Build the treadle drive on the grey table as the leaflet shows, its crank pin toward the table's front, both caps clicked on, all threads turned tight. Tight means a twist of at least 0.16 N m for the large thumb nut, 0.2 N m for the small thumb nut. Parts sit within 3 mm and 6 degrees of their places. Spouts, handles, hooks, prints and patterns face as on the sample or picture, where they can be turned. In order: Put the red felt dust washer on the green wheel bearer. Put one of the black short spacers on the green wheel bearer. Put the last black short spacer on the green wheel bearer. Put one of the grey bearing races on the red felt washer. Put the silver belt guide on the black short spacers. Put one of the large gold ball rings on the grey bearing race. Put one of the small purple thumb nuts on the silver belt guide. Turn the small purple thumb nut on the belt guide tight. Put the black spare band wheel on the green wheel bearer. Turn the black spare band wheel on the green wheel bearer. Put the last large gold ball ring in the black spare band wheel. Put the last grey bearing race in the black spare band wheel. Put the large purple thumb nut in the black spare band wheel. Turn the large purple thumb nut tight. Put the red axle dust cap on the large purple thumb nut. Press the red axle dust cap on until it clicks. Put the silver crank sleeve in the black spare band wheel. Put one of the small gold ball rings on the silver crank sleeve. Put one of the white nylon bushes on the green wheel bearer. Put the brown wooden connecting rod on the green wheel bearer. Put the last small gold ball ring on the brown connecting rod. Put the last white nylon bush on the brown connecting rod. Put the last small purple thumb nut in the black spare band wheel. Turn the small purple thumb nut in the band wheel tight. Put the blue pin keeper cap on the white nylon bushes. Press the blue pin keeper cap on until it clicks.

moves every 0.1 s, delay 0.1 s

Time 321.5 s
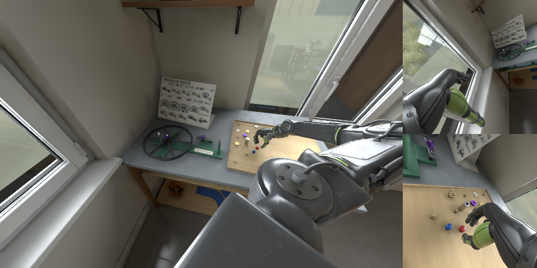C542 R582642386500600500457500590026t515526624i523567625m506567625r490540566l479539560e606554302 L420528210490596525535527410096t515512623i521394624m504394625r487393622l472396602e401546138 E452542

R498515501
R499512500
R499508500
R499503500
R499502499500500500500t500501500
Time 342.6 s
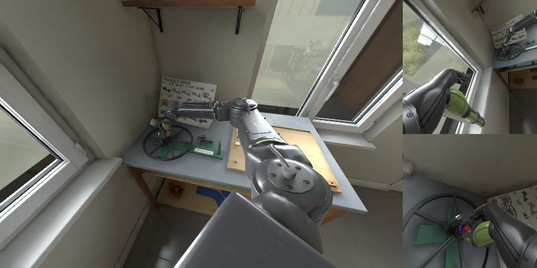C542 R448627394501600500429500570014t516532625i524559626m506562625r490540564l478540558e537566351 L420528210490596525535527410096t515512623i521394624m504394625r487393622l472396602e401546138 E452542

R501498499t501505498i499497499m500498499l501500499
Rt501506498r500501498l501500498
R501498500i499496499m500497499
Rr500500497l500500498
R501500500r500501498l500501498
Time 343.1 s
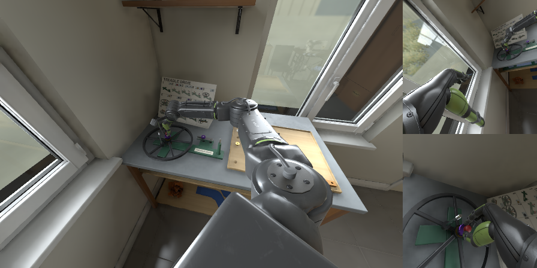C542 R448627394501600500429500570012t516533624i524559626m506561625r490541562l479540556e537566351 L420528210490596525535527410096t515512623i521394624m504394625r487393622l472396602e401546138 E452542

R501501499t500506499r500501498
R501502499l500501498
R501502499r500500499
R500501500
Rr500500499
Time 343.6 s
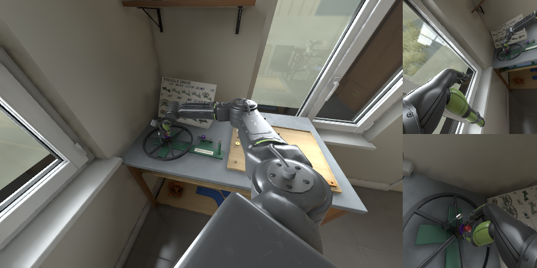C542 R448628394501600500429500570012t515533624i524559626m506561625r490542560l478541554e537567351 L420528210490596525535527410096t515512623i521394624m504394625r487393622l472396602e401546138 E452542

R501499499
Rt501507498
Rt501505499i500497499
Rt500502500i500499500m500499500
Rt500499500i500501500m500501500
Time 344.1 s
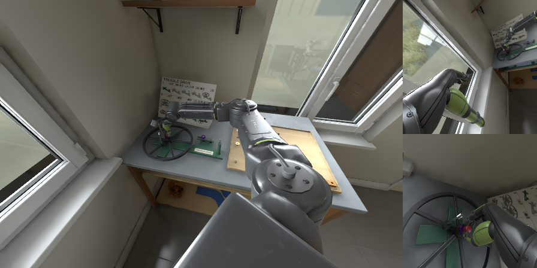C542 R448628394501600500429500570013t515533625i524559626m506561625r490542559l478541554e537567351 L420528210490596525535527410096t515512623i521394624m504394625r487393622l472396602e401546138 E452542

Rt500497500i499503500m500503500
Rt500495500i500505500m500505500
Rt500494500i500508500m500506500r500500502l500500502
Rt500497500i500506500m500503500l500500503
Ri500503500
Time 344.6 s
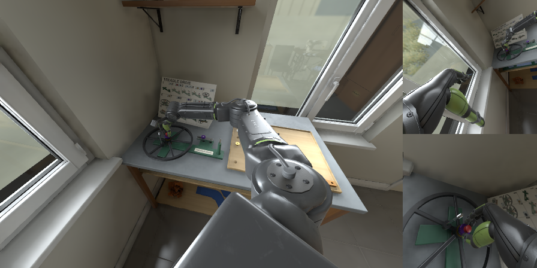C542 R448628394501600500429500570024t515527625i524566626m506567625r490542560l478541554e537567351 L420528210490596525535527410096t515512623i521394624m504394625r487393622l472396602e401546138 E452542

Rm500499500r500500502
Ri500499499l500500502
R501498500r500500502
R501494500501500501500r499500502
R501491499l500499501
R501491498503500503500r500500502
R502493498504500505500
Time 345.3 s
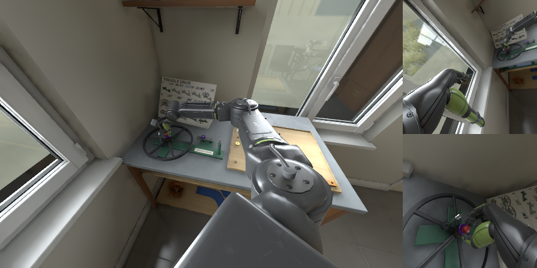C542 R448626394499600501429498570025t515527625i523566625m506567625r490541564l478540558e539566351 L420528210490596525535527410096t515512623i521394624m504394625r487393622l472396602e401546138 E452542

R502495499504500504500r500499501l501499501
R501496499503499503500r500499501
hold
hold
hold
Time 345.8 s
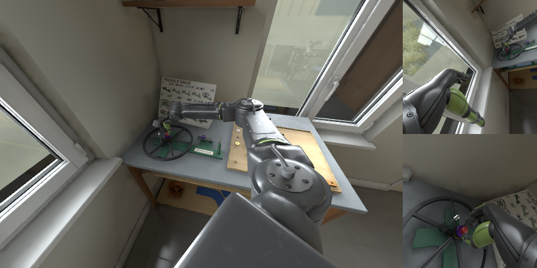C542 R448624394493600507429491570025t515527625i523566625m506567625r490540566l479539560e542566351 L420528210490596525535527410096t515512623i521394624m504394625r487393622l472396602e401546138 E452542

Rt500506500i500496500m500495500
hold
Rm500495500
Rt500505500i500496500m500495500
Rt500505500i500496500m500495500
Ri500496500m500495500
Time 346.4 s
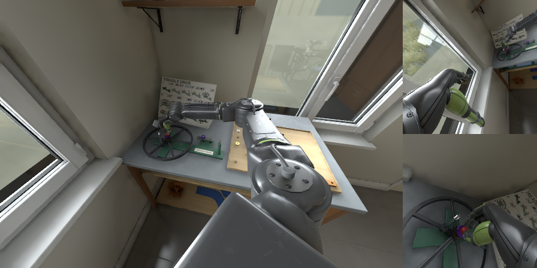C542 R448624394493600507429491570012t515534625i524561625m506560625r490540566l479539560e542566351 L420528210490596525535527410096t515512623i521394624m504394625r487393622l472396602e401546138 E452542

R501499499i500496500
Rt500504499i500499500m500498499
Rt500509497i499497499m500496498r500500498l500500498
Rt499500500i500499500m499500500r500500501l501500500
Rm500501501r500500501l500500501
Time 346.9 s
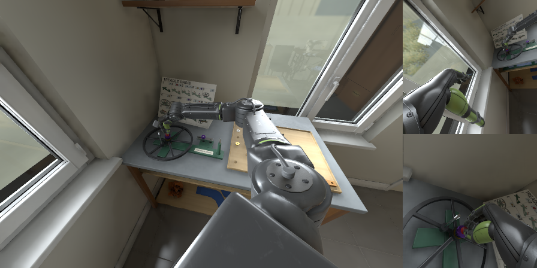C542 R448624393493600507429491570001t516540624i523557625m506555624r490540566l479539559e542566351 L420528210490596525535527410096t515512623i521394624m504394625r487393622l472396602e401546138 E452542

Rr500500501l500500501
hold
hold
R500500500
R500502500
R500504499499501500500
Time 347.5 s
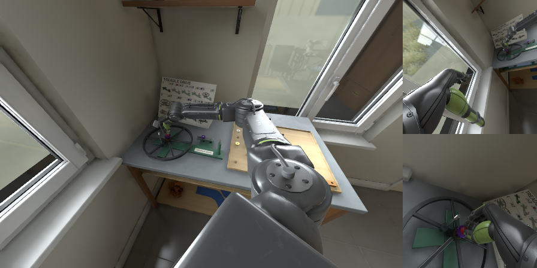C542 R448625394493600507429491570003t515538624i524556625m506556625r490540566l479539560e542566351 L420528210490596525535527410096t515512623i521394624m504394625r487393622l472396602e401546138 E452542

R501504498
R502505498500500500500
R503507497
R503508497
hold
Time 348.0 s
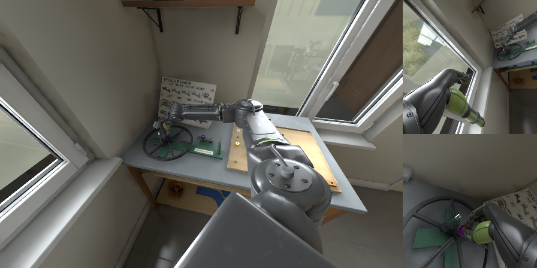C542 R448626394492599507429490570004t515538624i524556625m506557625r490540566l479539560e542567351 L420528210490596525535527410096t515512623i521394624m504394625r487393622l472396602e401546138 E452542

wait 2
R504510497
R505513497
R506516496m500499502
R506518496
R507518496497500501500t501500500
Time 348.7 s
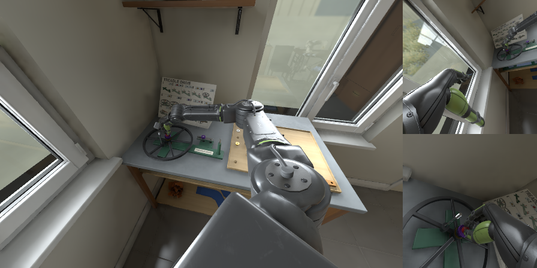C542 R449626394491599508429488570004t515538624i524556625m506557624r490540566l479539560e542568351 L420528210490596525535527410096t515512623i521394624m504394625r487393622l472396602e401546139 E452542

R507518496497499504500
R506518496500500502500m500497502
R505518495504501497500
R503518495503501493500m500496501
R503518496499501490500m500495501
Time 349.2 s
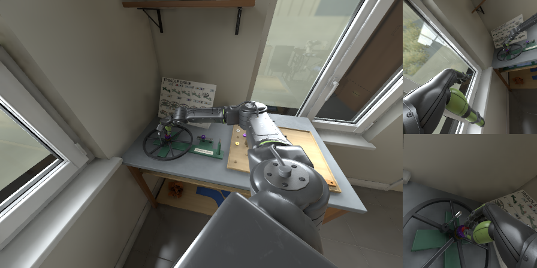C542 R449626394487598514430481569005t515538624i524556625m506559626r490540566l479539560e545569351 L420528210490596525535527410096t515512623i521394624m504394625r487393622l472396602e401546139 E452542

R503518498493500492500m500494500e489498502
R504517500489500495500e491496502
R503513499492500497500m500494500
R502507499497500498500
R501503499498500499500m499495500
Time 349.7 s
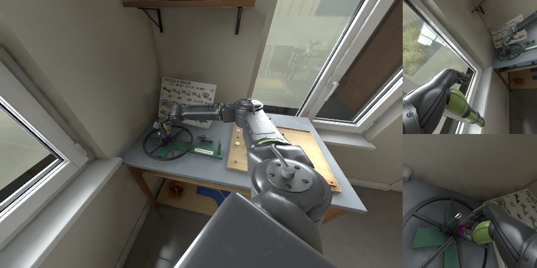C542 R448626394493599508429490570004t515538624i524556625m507557626r490540566l479539560e542566352 L420528210490596525535527410096t515512623i521394624m504394625r487393622l472396602e401546139 E452542

R500500500m499495499
R500498500495500496500
R500498501493500493500m500497498
R499498500
Rm500503499
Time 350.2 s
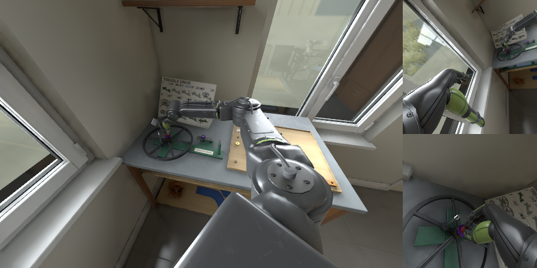C542 R448625394499600500429499570001t515538624i524556625m506552625r490540566l479539560e538565351 L420528210490596525535527410096t515512623i521394624m504394625r487393622l472396602e401545138 E452542

R501498500500500500500m500504500
hold
hold
Rt500493500i500506500m500507500
Rt500490500i500509500m500510500
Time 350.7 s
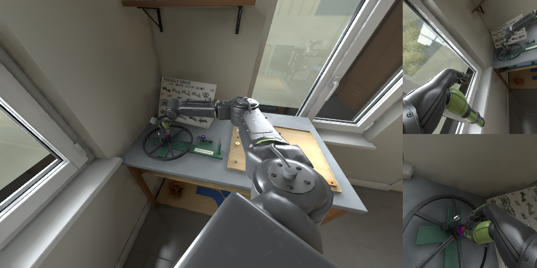C542 R448625394500600500429500570003t515538624i524556625m506556625r490540566l479539560e538565351 L420528210490596525535527410096t515512623i521394624m504394625r487393622l472396602e401545138 E452542

hold
hold
hold
hold
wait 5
R500502499
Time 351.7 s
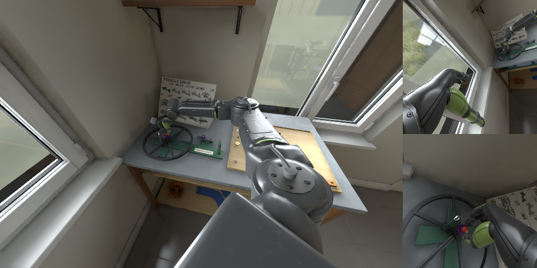C542 R448625394500600500429500570022t515528624i524565625m506565625r490540566l479539560e538565351 L420528210490596525535527410096t515512623i521394624m504394625r487393622l472396602e401546138 E452542

R500506499
R501507500
R501506500
hold
hold
